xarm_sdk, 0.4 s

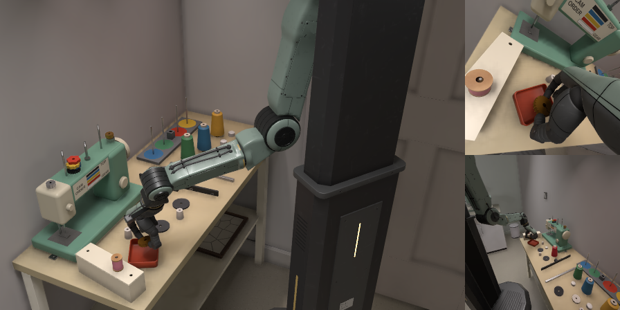R 218 411 63, -17 -12 -98, 96 21 -20, 22, tips 22 27 129, 23 84 130, 8 54 76, -14 51 67. Base. Camera -918 764 1102, 74 -41 -54, -48 -88 0
arm.set_servo_cartesian([218.5, 411.3, 62.8, -168.7, 4.5, 103.1])
arm.set_gripper_position(165)
arm.move_thumb(22.3, 27.3, 128.9)
arm.move_index(23.1, 83.9, 130.5)
arm.move_middle(8.1, 53.6, 76.0)
arm.move_ring(-13.5, 51.4, 67.4)
base.move(0.0, 0.0, 0.0)

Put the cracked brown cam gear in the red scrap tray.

arm.set_servo_cartesian([218.1, 411.1, 20.8, -159.7, 7.4, 104.8])
arm.set_gripper_position(53)
arm.move_thumb(23.0, 35.2, 126.6)
arm.move_index(24.4, 74.8, 127.3)
arm.move_middle(8.1, 52.9, 76.6)
arm.move_ring(-13.5, 51.0, 67.7)
base.move(-0.1, 0.0, 0.0)
